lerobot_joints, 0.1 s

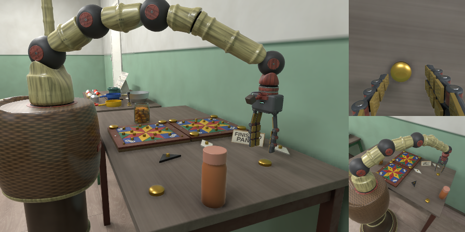R joints 14 61 14 44 0 62 -42, 818 -189 73, -2 1 -100, -47 88 1, 61. Torso joints 315. Base. Camera 456 -997 371, 6 97 -23, 100 -6 0
{"j1.pos": 13.6, "j2.pos": 60.8, "j3.pos": 13.8, "j4.pos": 43.6, "j5.pos": 0.3, "j6.pos": 62.3, "j7.pos": -41.8, "grip.pos": 46, "t1.pos": 314.9, "forward.pos": 0.0, "left.pos": 0.0, "turn_left.pos": 0.0}

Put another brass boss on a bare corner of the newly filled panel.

{"j1.pos": 14.1, "j2.pos": 64.2, "j3.pos": 12.9, "j4.pos": 40.8, "j5.pos": 0.2, "j6.pos": 61.5, "j7.pos": -41.2, "grip.pos": 46, "t1.pos": 314.9, "forward.pos": 0.0, "left.pos": -0.1, "turn_left.pos": 0.0}
